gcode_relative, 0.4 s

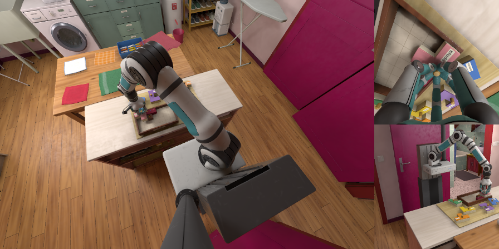R 570 277 90, 0 0 -100, 94 -34 0, 10, tips 0 -13 145, 12 -5 145, 8 10 146, -8 10 146, -12 -5 145. Base. Camera -1 164 869, 39 -17 -90, -40 -92 0

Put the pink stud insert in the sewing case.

G91 G1 X0.9 Y0.1 Z-7.7 A0.0 B0.0 C0.0 S0.0
M100 (thumb) 0.0 1.3 -0.1
M100 (index) -1.5 1.0 -1.5
M100 (middle) -0.9 -1.2 -1.0
M100 (ring) 0.9 -1.1 -1.0
M100 (little) 1.5 1.0 -1.0
